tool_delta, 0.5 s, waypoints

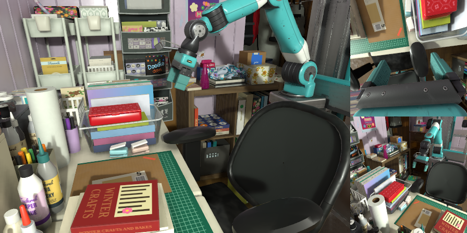R 0 181 848, -38 92 -6, -27 -5 96, 94. Camera 458, -1 35 94, 100 2 0

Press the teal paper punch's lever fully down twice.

R590430663498532496500
